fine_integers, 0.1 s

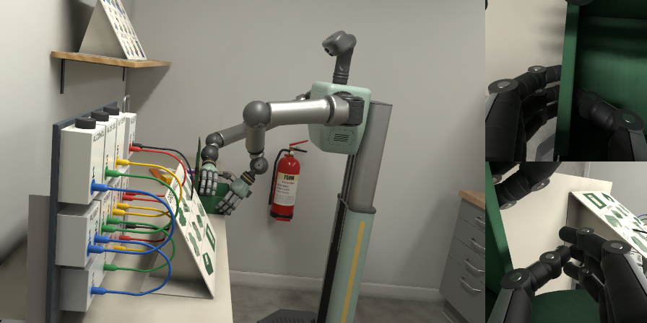R 547 164 951, -2 88 -47, -15 46 87, 0, tips 0 -3 144, 23 2 146, 0 10 148, -23 2 146. L 479 114 877, 56 10 -82, 8 -99 -7, 3, tips 0 12 143, 23 -9 144, 0 -9 144, -23 -8 143. Base. Camera 579 1816 1451, -9 -97 -21, -99 6 13
54677,16412,95143,-2172,26324,15798,0,0,-333,14390,2303,222,14600,0,1001,14792,-2303,239,14596,47950,11406,87691,-29129,-907,-9041,322,0,1212,14250,2303,-935,14393,0,-880,14387,-2303,-830,14345,0,0,0

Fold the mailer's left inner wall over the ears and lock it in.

54830,16083,93306,-2098,26359,15908,0,0,-489,14324,2303,175,14527,0,484,14597,-2303,252,14594,47912,11496,86877,-29058,-921,-9074,0,0,-1392,12648,2303,265,13897,0,224,13892,-2303,177,13954,-6,-3,-2
